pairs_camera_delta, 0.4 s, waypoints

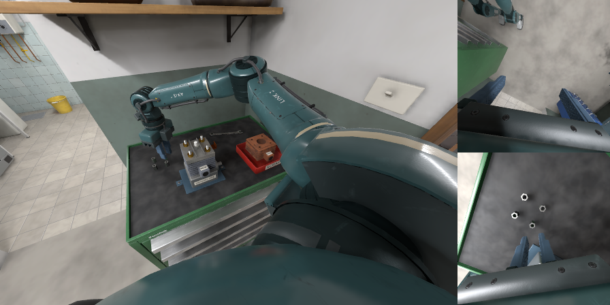R -239 3 581, 1 75 66, 33 -63 70, 22. L -520 246 9, 0 75 67, -70 48 -53, 110. Base. Head -46 42. Camera 464, 0 -74 -67

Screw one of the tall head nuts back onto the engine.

R: position x=-13 y=+24 z=+28 rotation rx=+0.1 ry=+2.5 rz=+2.9 | L: position x=+0 y=+0 z=+0 | base forward=+0 left=+0 turn_left=+0.0 | head pan=+0.1 tilt=+0.0
